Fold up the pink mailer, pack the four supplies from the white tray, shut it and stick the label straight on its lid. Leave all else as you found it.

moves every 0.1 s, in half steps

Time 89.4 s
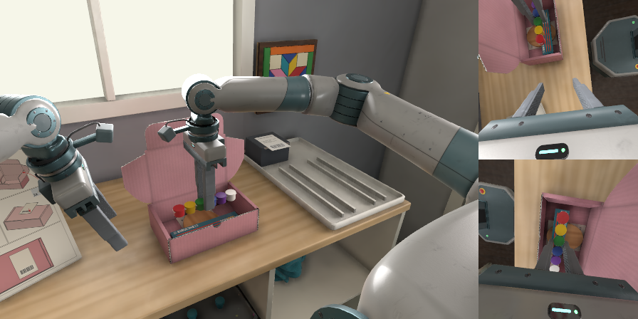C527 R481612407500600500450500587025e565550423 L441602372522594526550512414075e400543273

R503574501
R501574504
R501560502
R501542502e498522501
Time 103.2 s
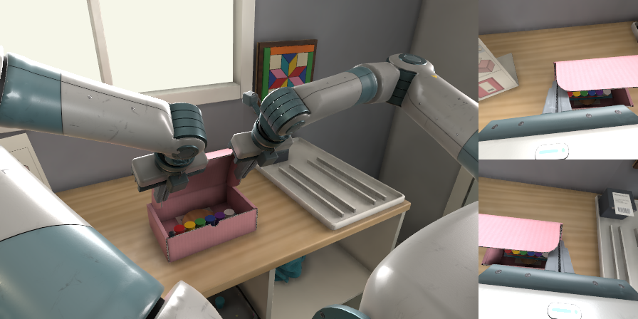C527 R501600423470578554588502547002e594539430 L457600398468578553584498554002e421512310

R509516489511500507500
hold
R505506496
hold
hold
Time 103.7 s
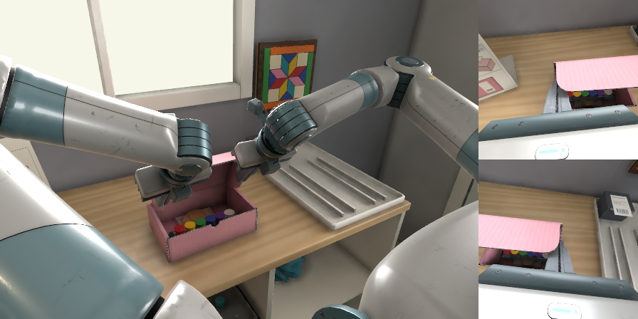C527 R502601423468575558588502547002e594541430 L458601397466575556584498554002e421513311

L503502497495500498520
hold
hold
hold
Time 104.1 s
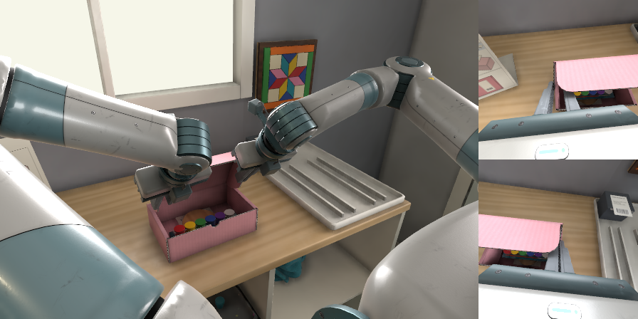C527 R502601423468575558588502547002e594541430 L458601396466576555584498554022e421513311

L505492496
L512462479e506474479
L519430462500504500500e507454451
L506416456493516498500
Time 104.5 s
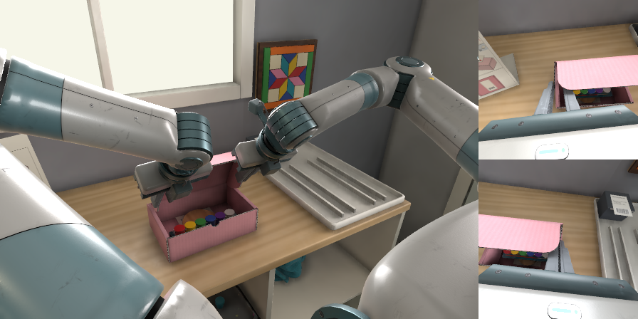C527 R502601423468575558589503546002e594541430 L459598394467577555584498554022e422510309

L486422458486530496500
L470436468481540494500
L464444476478546493507
L474450486477548493500
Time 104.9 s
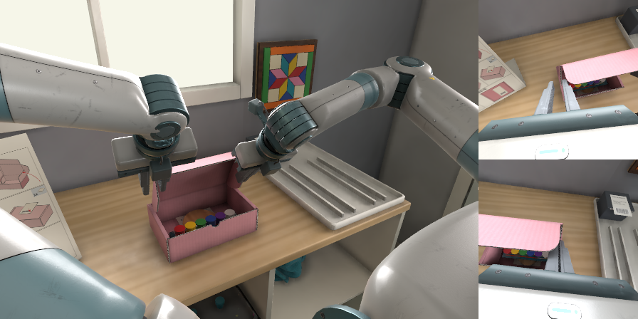C527 R502601422468575558589502546002e594541430 L456587389478582553592500538022e417508291

R504506499497500499500 L487454494477548493514
R506512494505502502500e494506502 L501460502477548495500
R508520491513502508500e485514501 L511466507477548495509
R511526488519502513500e478522499 L519472513477548495500
